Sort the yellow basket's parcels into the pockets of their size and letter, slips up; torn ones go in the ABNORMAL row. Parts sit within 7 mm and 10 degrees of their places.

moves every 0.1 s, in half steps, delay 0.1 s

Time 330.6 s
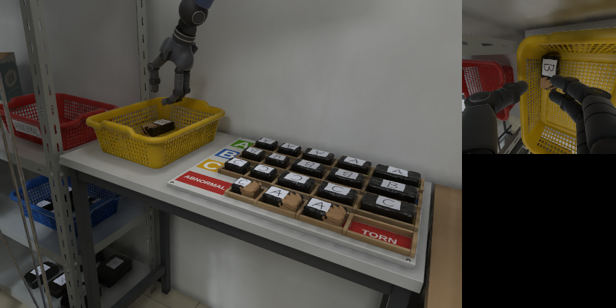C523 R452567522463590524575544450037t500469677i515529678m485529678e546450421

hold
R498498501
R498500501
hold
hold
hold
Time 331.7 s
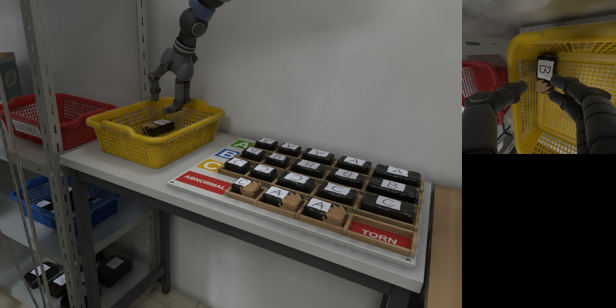C523 R452576522463590524575544451037t500469677i515529678m485529678e545454421

R499566496
R497546499
R497532499
R497520499
R499516498
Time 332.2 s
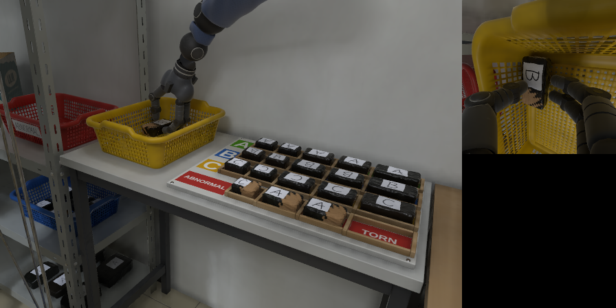C523 R452590521463590524575544451037t500469677i515529678m485529678e542464422

R505506496
R513502489
R517502488
R517498488t500498499i500505500m500505500
R508490493t500492499i500510500m500510500
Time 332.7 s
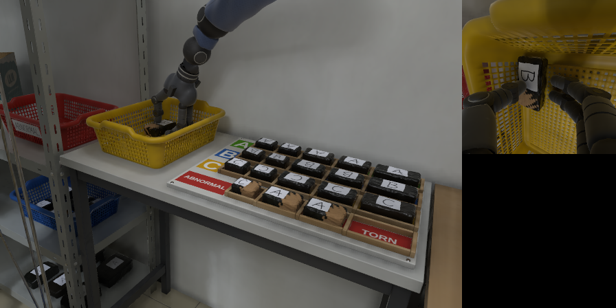C523 R455591520463589525575545451041t500466677i515529678m485529678e543465420

R499480498499498498500t500491499e504482505
R492476502498498494500t500494500
R491478505496500493500t500499500
R489486504493500490500
R487490506491500486500t500501500
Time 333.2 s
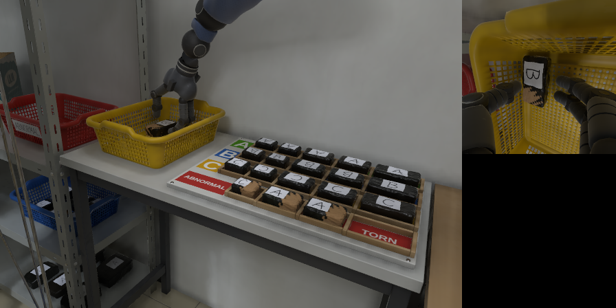C523 R455587520466591523577541451058t500458676i515539678m485539678e543461421

R483496507489500485500
R485496507489500485500
R488494508491500486500
R491494505494500489500
hold
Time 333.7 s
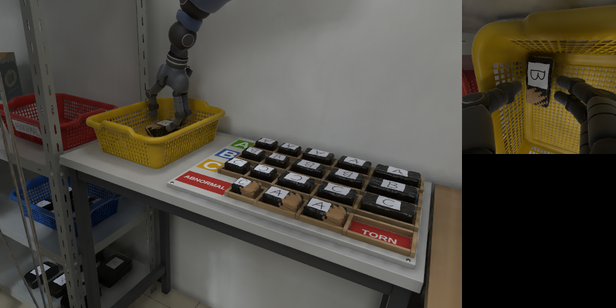C523 R452587521477596515581527448058t500459676i515539678m485539678e538457434

hold
hold
R498506501501500502500
R496514501502502506500
R496520501
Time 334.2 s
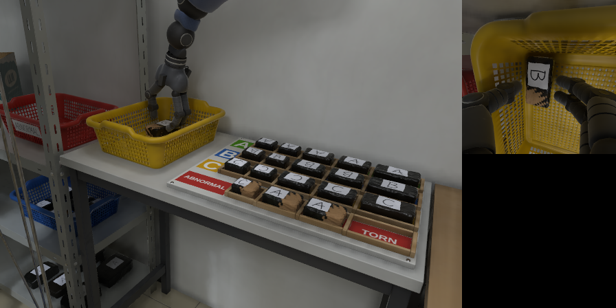C523 R452588522477596515581527448058t500459676i515539678m485539678e537457436

R497520499
R501510496498500494500
R506498494494500489500
R510490493490500482500t500501500
R513488489487500479500
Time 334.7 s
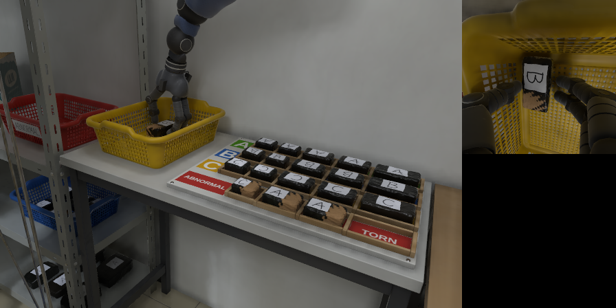C523 R453591521480597513581524447058t500459676i515539678m485539678e536459437

R513488489485500478500
R515488489485500478500
R512490492488500481500
R506494494491500486500
R494498500495500491500
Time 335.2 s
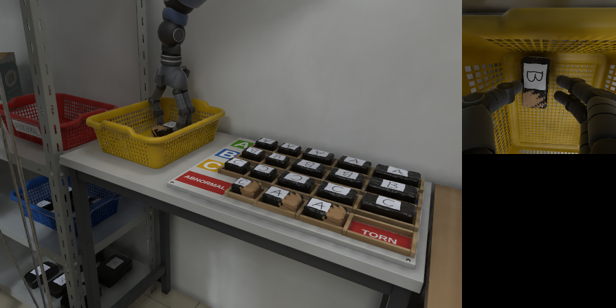C523 R458589518497600502583503445057t500459676i515539678m485539678e530453449

R485504507
R485510507
R492512502t500504500i500496500m500496500
R496508501t500511500i500488500m500488500
R498504501t500512500
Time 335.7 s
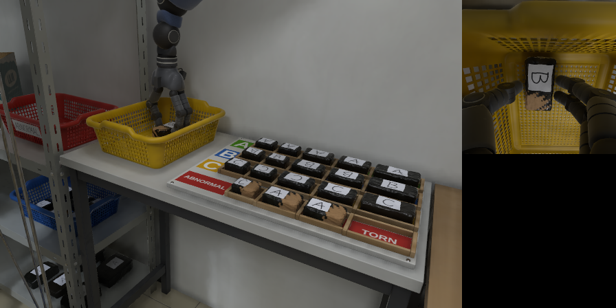C523 R456591519500600500584500445053t500462676i515537678m485537678e526454454

Rt500500501i500501500m500501500
Rt500503499i500499499m500499499
Rt500506498i500496499m500496499
R497500499t500508498i500494499m500494499
R497496499t500507498
R497480499t500508498i500493499m500493499
